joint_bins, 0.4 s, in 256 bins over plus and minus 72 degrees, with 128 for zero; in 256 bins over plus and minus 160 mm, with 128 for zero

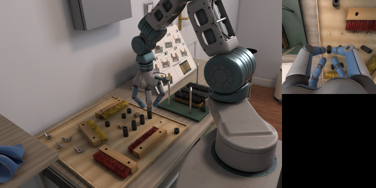R joints 54 -49 21 121 0 38 -47, 489 -160 79, 0 0 -100, 74 67 0, 31, tips 0 -26 157, 26 0 157, 0 25 157, -25 0 157. Torso joints 579. Base. Camera -45 499 584, 58 -67 -47, -78 -62 -8

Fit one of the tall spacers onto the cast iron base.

127 128 135 129 128 120 128 52 128 128 128 128 128 128 128 128 128 128 128 128 128 128 128 128
